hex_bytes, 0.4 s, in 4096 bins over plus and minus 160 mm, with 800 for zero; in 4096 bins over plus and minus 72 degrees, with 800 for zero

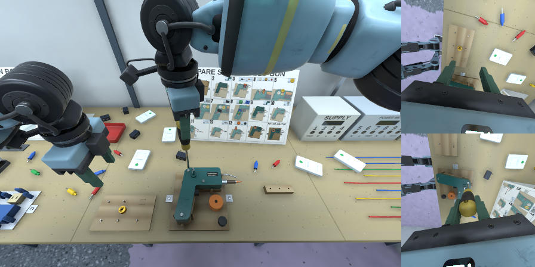R -41 247 263, -1 100 0, -30 0 95, 31. L -237 321 196, 0 100 -1, 0 1 100, 57. Base. Head 0 45. Camera 498, 0 71 71, 100 0 0

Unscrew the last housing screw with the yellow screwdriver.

7F280080A7F27FFD7EFF28008008008008008007C3800800800800800
